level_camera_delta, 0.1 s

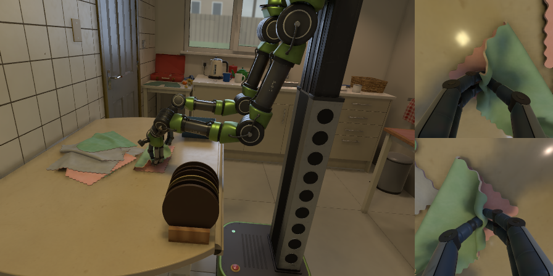R -193 537 1243, -4 100 -4, 75 5 66, 0, tips 0 -8 146, 12 6 147, -12 6 148. L -205 538 1042, -3 100 3, -66 -4 75, 0, tips 0 9 146, 12 -4 146, -12 -4 147. Base. Camera 1342, 2 36 93, 100 -6 0

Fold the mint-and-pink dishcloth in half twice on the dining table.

R501489500t500524487i500482491m500481490 L501489500500500500500t500477488i500516492m500519490
